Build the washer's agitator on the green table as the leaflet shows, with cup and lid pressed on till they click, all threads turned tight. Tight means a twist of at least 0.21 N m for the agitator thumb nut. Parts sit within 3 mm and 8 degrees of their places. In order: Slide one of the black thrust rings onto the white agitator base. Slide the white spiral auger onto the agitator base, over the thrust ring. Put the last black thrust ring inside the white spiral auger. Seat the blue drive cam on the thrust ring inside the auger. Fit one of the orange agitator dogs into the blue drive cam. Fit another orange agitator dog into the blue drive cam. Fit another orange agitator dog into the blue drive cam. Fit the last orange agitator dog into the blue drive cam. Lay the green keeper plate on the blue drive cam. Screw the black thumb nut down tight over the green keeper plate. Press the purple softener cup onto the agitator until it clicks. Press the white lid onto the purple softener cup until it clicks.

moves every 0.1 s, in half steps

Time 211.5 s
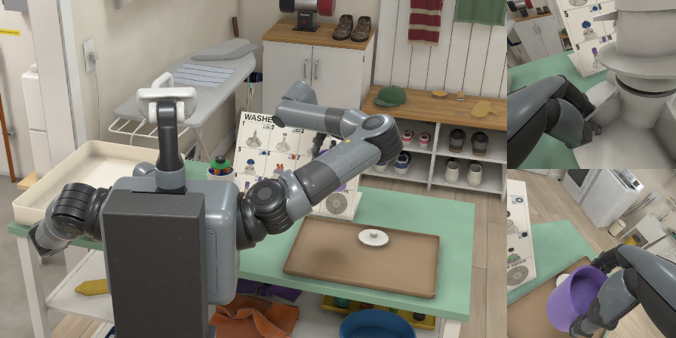C529 R550723683500600500600500509084t517497624i528597625m506598625r486543557e567668599 L454785704543588481459501409000t517462623i524446624m506446624r487446620e365753623

R398464518500476500500e467474537
R398466518500478500500e465476536
R397466520499478502500e460476539
R397468520499476502500e457476538
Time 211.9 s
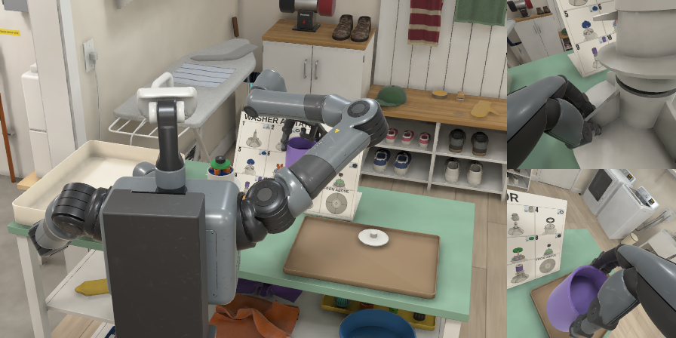C529 R528716687500600500597500526084t517497624i528597625m506598625r486543557e560663607 L454785704543588481459501409000t517462623i524446624m506446624r487446620e365753623

R398470518500476500500e455476537
R395470519500476500500e450478538
R395474519499476502500e446482537
R395474519499476502500e444484537
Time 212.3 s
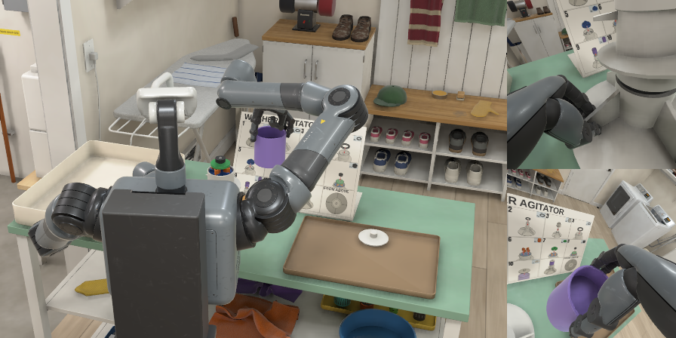C529 R506709691500600499590500543084t517497624i528597625m506598625r486543557e549658616 L454785704543588481459501409000t517462623i524446624m506446624r487446620e365753623

R395476519502476501500e443486534
R395480519502476501500e439488533
R402486517500478500500t500515501m500491500e440492531
R410492517499480502500e445496529
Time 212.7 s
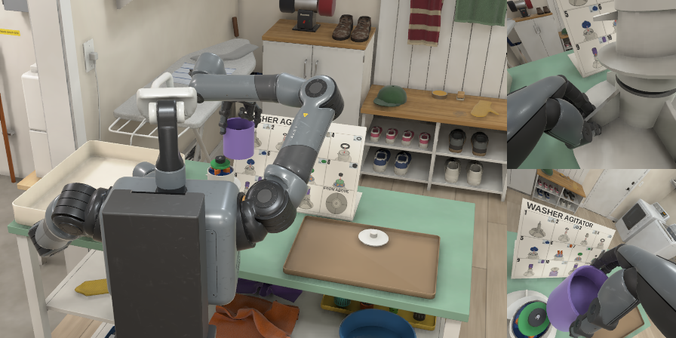C529 R483705694500600499581500558084t517497624i528597625m506598625r486543557e535656623 L454785704543588481459501409000t517462623i524446624m506446624r487446620e365753623

R430502512501484502500e457500522
R452510508502488501500
R478508504
R493504502
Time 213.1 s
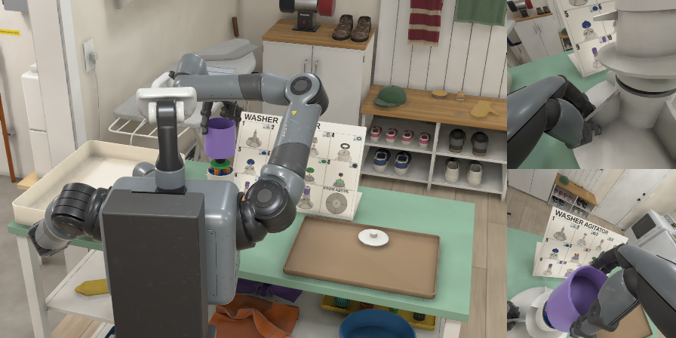C529 R472706696500600500576500565083t516497624i528596625m506598624r486543557e528656627 L454785704543588481459501409000t517462623i524446624m506446624r487446620e365753623

hold
hold
R502516501
R502532501501498498500
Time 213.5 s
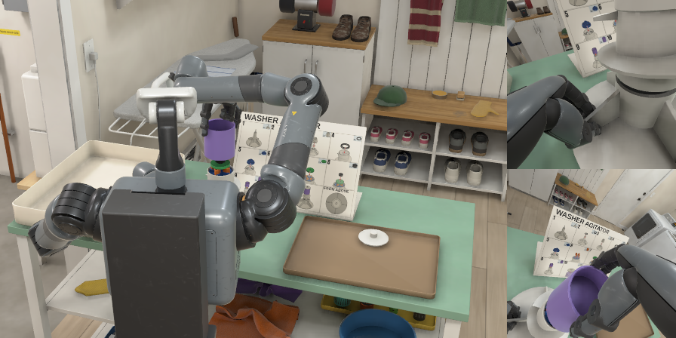C529 R472709696500600500576500565083t516497624i528596625m506598624r486543557e529656627 L454785704543588481459501409000t517462623i524446624m506446624r487446620e365753623

R501546502
R499552502
R500548500
R500536500
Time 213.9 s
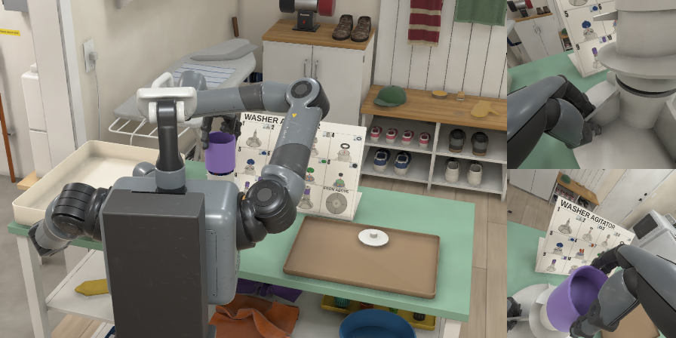C529 R472719697501600500575499566083t516497624i528596625m506598624r486543557e529660629 L454785704543588481459501409000t517462623i524446624m506446624r487446620e365753623

R500524500t502515502
R500516500
R500510500
R500508500
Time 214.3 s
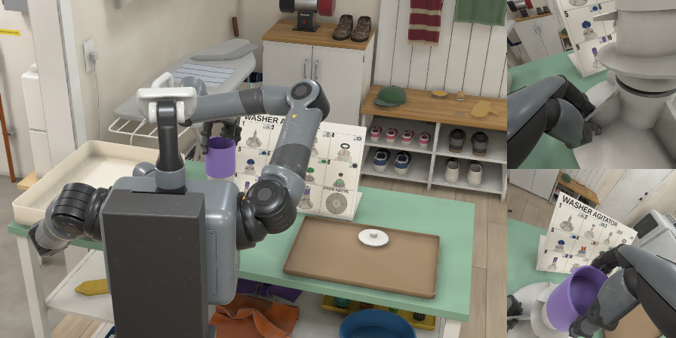C529 R472722696501600500575499566084t517497624i528596625m506598624r486543557e530661630 L454785704543588481459501409000t517462623i524446624m506446624r487446620e365753623

R499508502e496496499
R499506502
R500504500
hold
Lt505463479
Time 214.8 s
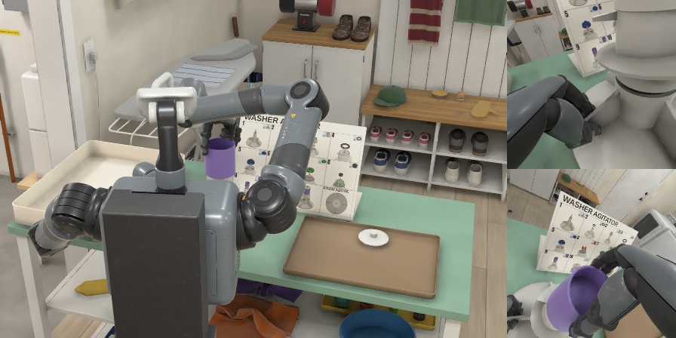C529 R472723696501600501575499566083t517497624i528596625m506598624r486543557e529661630 L454785704543588481459501409000t517462623i524446624m506446624r487446620e365753623

hold
Rt500521501i499489501m500490500
R502506501t501537499i499481501m500482499r500500501
Rt503550495i498474500m500475498
R502508501t503550495i498474500r500501500
R502510501t504551493i498473499m500473497r500500499
R502518501
R502526501i498473500
R502530501
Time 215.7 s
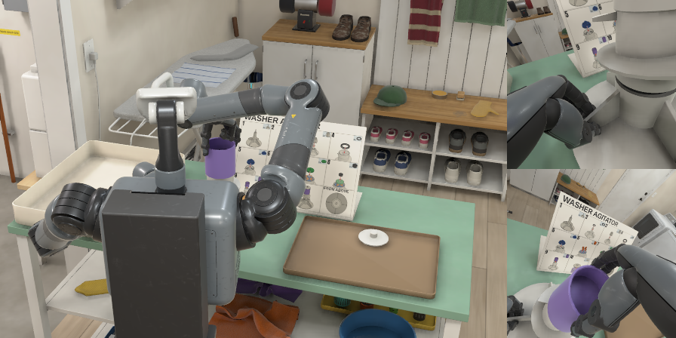C529 R472723696500600502575499566081t515498624i528595624m506597624r486543557e529661630 L454784704543588482459501409000t517462623i524446624m506446624r487446620e365753623

R502536501
R504540501
R504542501
hold
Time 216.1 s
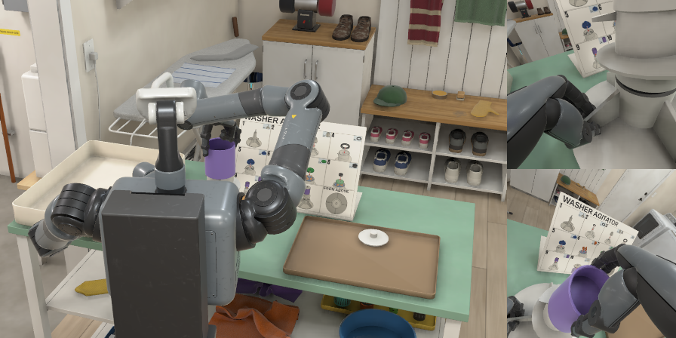C529 R472723696500600502575498566081t515498623i528595624m506597624r486543556e530661631 L454784704543588482459501409000t517461623i524446624m506446624r487446620e365753623

hold
R503530503
R504520501
R504510501
R502502501
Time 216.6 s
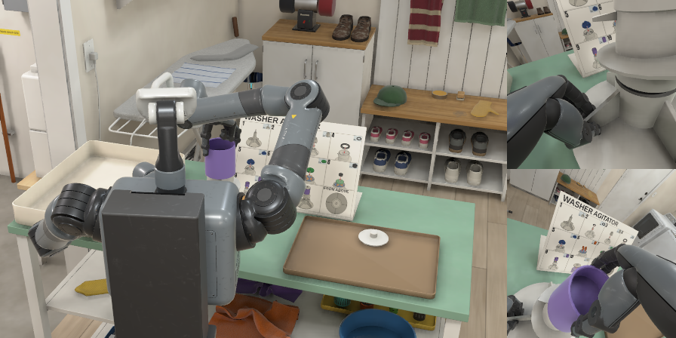C529 R472723696501600501575499566081t515498623i528595625m506597624r486543556e529661630 L454785704543588482459501409000t517462623i524446624m506446624r487446620e365753623

R502498501
R501494502
hold
hold
